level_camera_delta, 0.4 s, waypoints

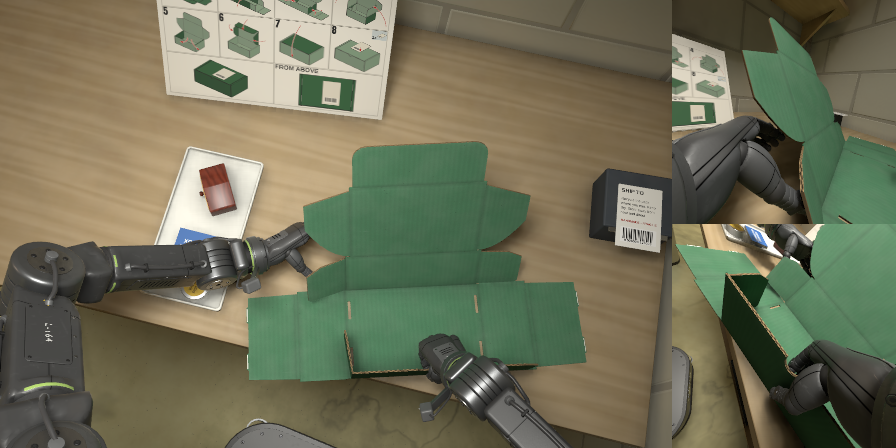R 160 1193 143, 0 98 -20, -36 19 91, 0, tips 16 31 103, 16 42 104, 3 38 102, -10 37 100, -23 40 91. L -7 1168 330, 80 53 -26, -47 31 -83, 76, tips 12 5 104, 18 -85 105, 3 -85 105, -10 -85 102, -23 -84 88. Base. Camera 2043, 0 95 32, 100 0 0

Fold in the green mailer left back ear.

R500509498499500500500t502530483i500485492m501496498r500500500l501500500 L513498464493492498497t502499500i500502500m500502500r500502500l500501501 B500500500
